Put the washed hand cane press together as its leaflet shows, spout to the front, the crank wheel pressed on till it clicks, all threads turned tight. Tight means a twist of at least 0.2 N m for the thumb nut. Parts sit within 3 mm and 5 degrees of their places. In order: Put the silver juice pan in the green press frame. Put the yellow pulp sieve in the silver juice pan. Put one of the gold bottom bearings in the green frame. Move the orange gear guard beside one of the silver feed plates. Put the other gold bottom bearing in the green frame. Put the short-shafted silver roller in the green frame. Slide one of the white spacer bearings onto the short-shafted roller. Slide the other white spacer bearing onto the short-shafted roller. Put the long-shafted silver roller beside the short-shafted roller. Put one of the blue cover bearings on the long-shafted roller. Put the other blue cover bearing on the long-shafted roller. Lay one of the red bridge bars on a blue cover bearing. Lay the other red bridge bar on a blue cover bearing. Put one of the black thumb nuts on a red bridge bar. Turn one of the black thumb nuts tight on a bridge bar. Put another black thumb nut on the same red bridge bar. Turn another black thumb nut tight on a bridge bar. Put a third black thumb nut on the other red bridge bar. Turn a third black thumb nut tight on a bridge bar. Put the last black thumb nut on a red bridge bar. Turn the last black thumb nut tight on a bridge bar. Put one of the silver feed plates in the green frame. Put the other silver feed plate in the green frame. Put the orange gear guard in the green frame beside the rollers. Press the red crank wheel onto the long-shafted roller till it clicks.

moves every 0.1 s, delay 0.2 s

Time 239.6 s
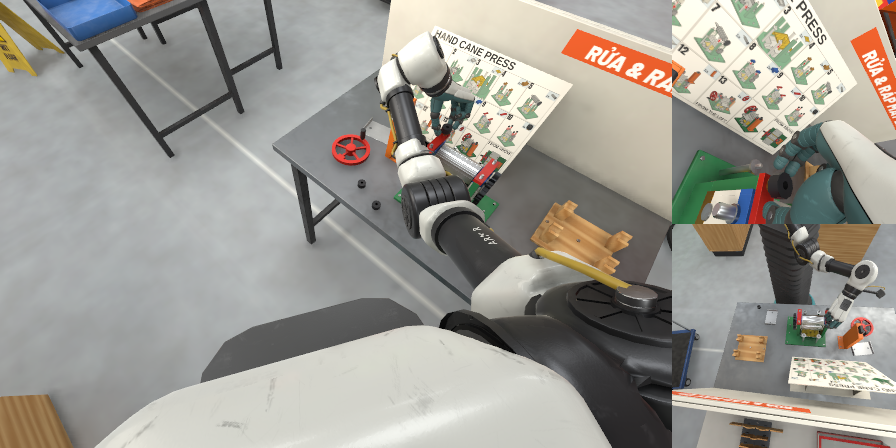C561 R571632393517596476584499554034t515523624i524571625m506572625r490541562l479539557e542602313

R502495496512500508500r500500502
R501495497512500508500l501500501
R500496497510500507500
R500496498506500504500r500499501
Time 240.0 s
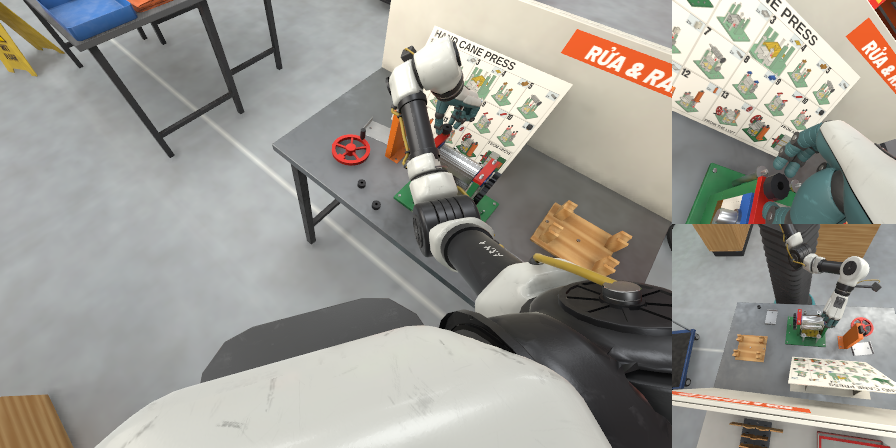C561 R572630393505600493584499554033t515522624i524571626m506571625r490541565l478539559e547608308

hold
R499498499
hold
R499498496
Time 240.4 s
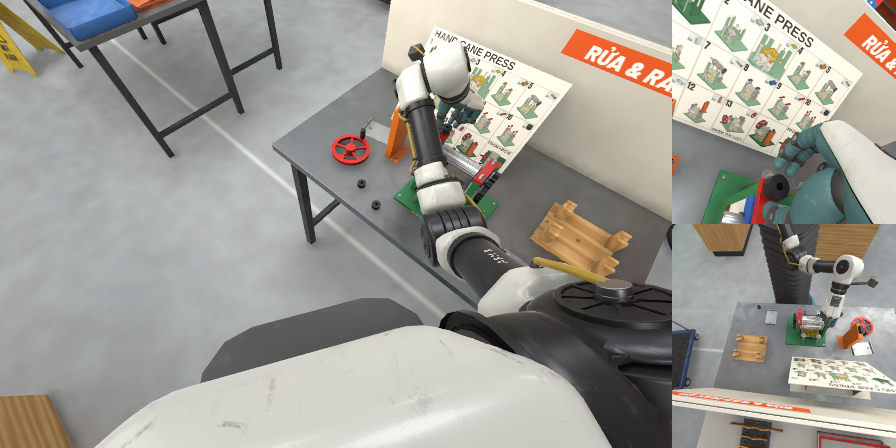C561 R572630393500600501584500554033t515522624i524571626m506571625r490540566l479539559e551611304

R499498489
R498498483
R497498482
R495499484i499496499
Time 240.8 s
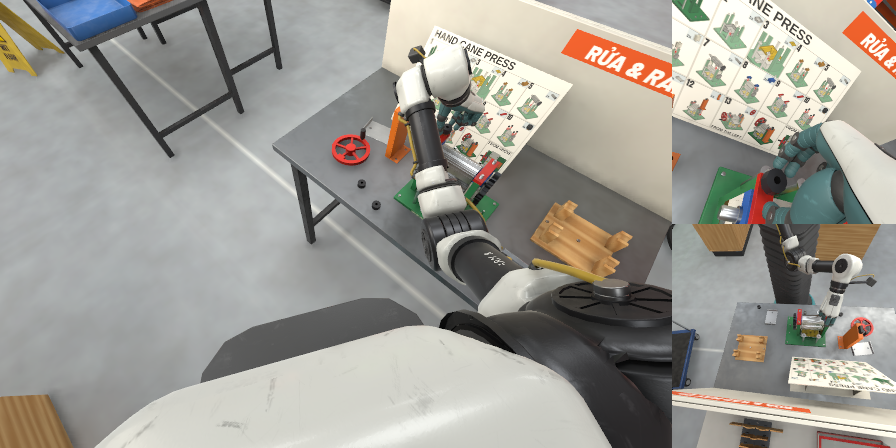C561 R572630390500600501584500554034t515522624i524573626m506571625r490540566l479539559e552612303

R491499487i499493498
R486499491i499491498
R483499496i499489498
R481498503i500488498
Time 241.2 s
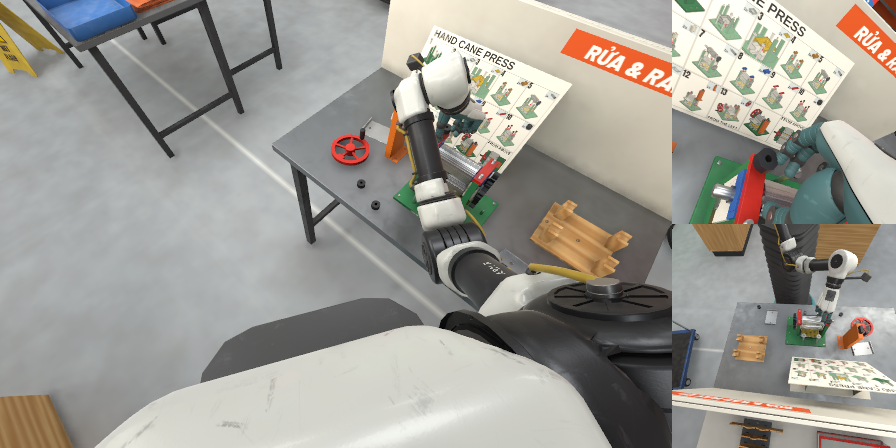C561 R570630385500600501584499554037t515522624i523578626m506571625r490540566l479539559e551616299

R483498510i501491499
R488499513i501498500
R491500513i501503501
R493499513i501505501
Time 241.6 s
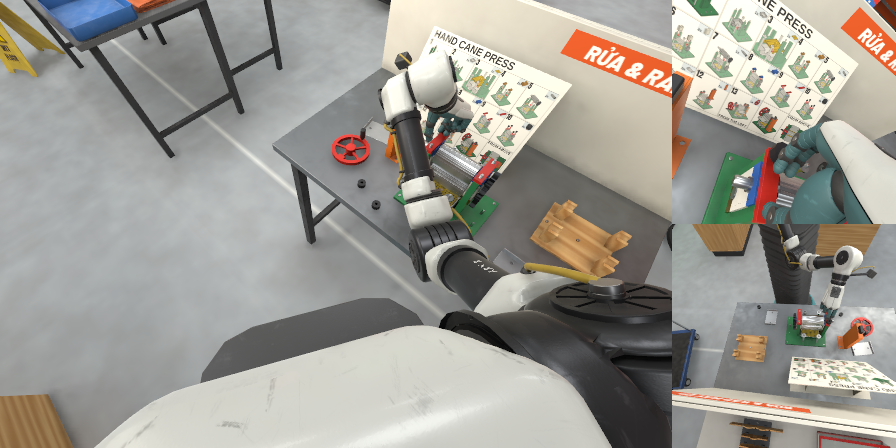C561 R564630387500600501584500554031t515522624i523566624m506571625r490540566l479539559e547616300

R497499513m501504501
R502500513m501505502
R507500511m501506502
R511500507m501508502
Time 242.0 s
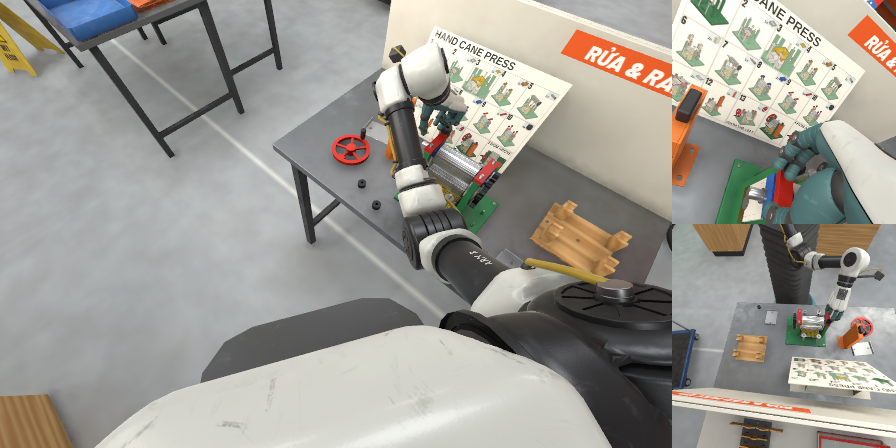C561 R562629393500600500584500554031t515522624i524570625m506567624r490540566l479539559e543612304

R514500501m500509502
R515500495m500510503
R515500489m499509503
R512500484m498505502
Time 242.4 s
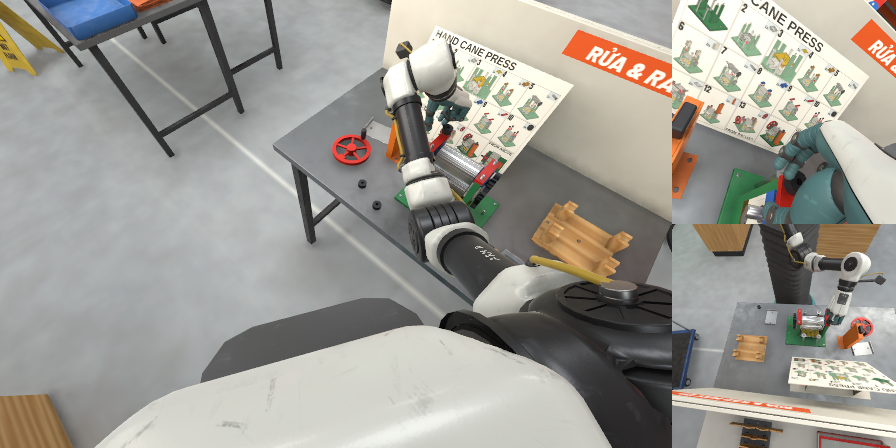C561 R566630395500600501584500555032t515522624i524570625m508569624r490540566l479539559e546610306

R508498484m498499500
R505498485m500496499
R501499485m500494499
R496499485i498495500
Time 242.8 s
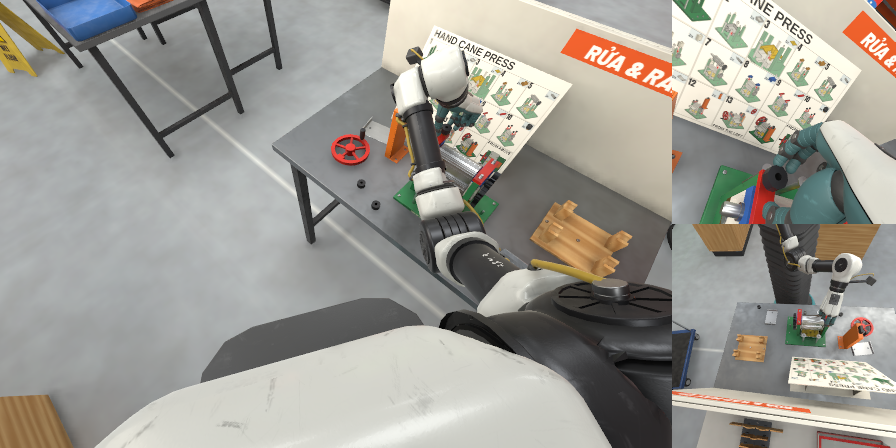C561 R571630390500600501584500554038t515522624i525574626m506577627r490540566l479539559e550613302

R491499486i498492499m500497499
R486498490i498490499
R483499496i499488498
R482499502i500487498
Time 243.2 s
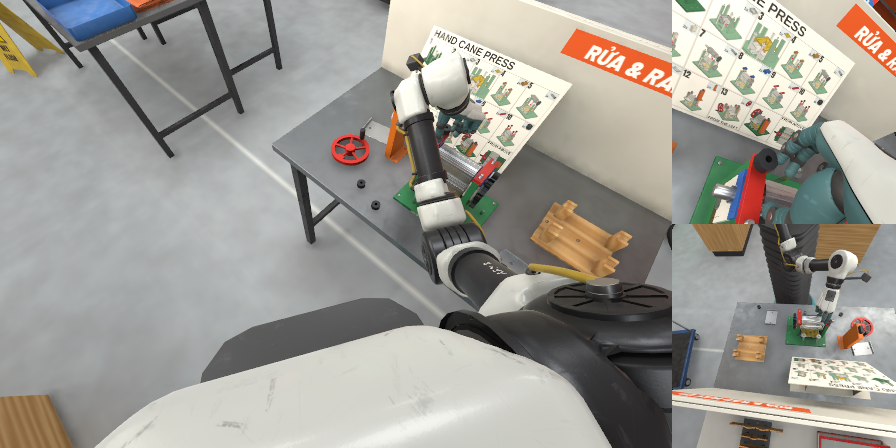C561 R570630385500600501584499554037t515522624i523578626m506571625r490540566l479539559e551616298

R483499509
R488499513i501499500
R492499513i501504501
R494499512i501506501
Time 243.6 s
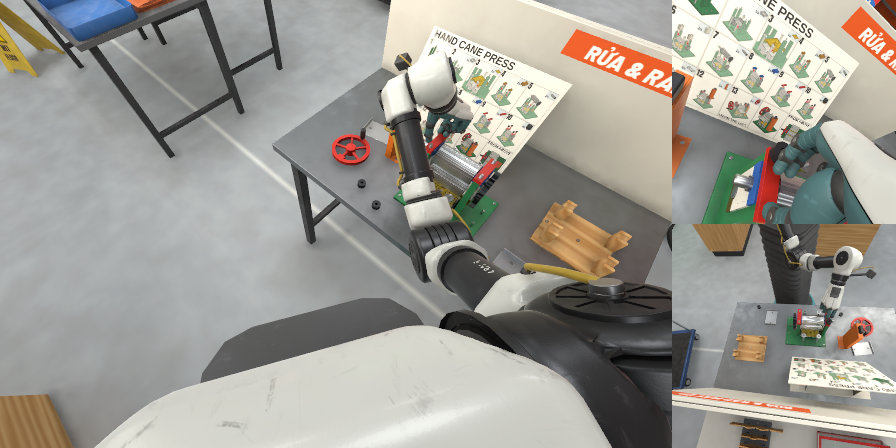C561 R564630387500600501584500554030t515522624i522565624m506570625r490540566l479539559e547616299

R497499512m501504502
R501500513m501506502
R507500511
R511500508m501508502
